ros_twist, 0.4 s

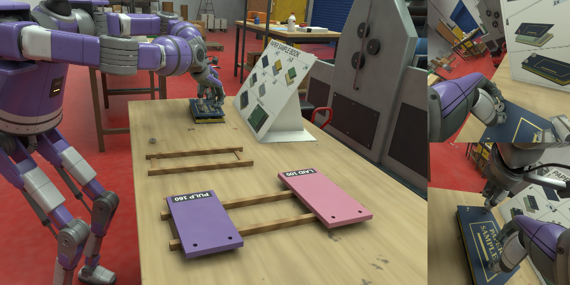R 503 223 45, 0 0 -100, 41 91 0, 48, tips 15 14 125, 21 78 125, 4 77 125, -12 78 122. L 471 354 48, 1 -1 -100, -16 -99 1, 25, tips 15 -27 124, 24 -67 125, 7 -67 125, -10 -40 66. Base. Camera 846 -886 419, -25 88 -41, 96 29 3

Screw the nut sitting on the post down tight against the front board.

right_twist: {linear: {x: 0.000, y: 0.000, z: 0.000}, angular: {x: 0.00, y: 0.00, z: 0.00}}
right_gripper: {position: 0.029}
right_thumb: {thumb_x: 0.001, thumb_y: 0.029, thumb_z: -0.003}
right_index: {index_x: 0.000, index_y: -0.017, index_z: -0.001}
right_middle: {middle_x: 0.001, middle_y: -0.005, middle_z: -0.002}
right_ring: {ring_x: 0.000, ring_y: 0.000, ring_z: 0.000}
left_twist: {linear: {x: -0.002, y: 0.000, z: 0.001}, angular: {x: 0.00, y: 0.00, z: 0.41}}
left_gripper: {position: 0.026}
left_thumb: {thumb_x: 0.000, thumb_y: 0.000, thumb_z: 0.000}
left_index: {index_x: 0.000, index_y: 0.000, index_z: 0.000}
left_middle: {middle_x: 0.000, middle_y: 0.000, middle_z: 0.000}
left_ring: {ring_x: 0.000, ring_y: 0.000, ring_z: 0.000}
cmd_vel: {linear: {x: 0.000, y: 0.000}, angular: {z: 0.000}}
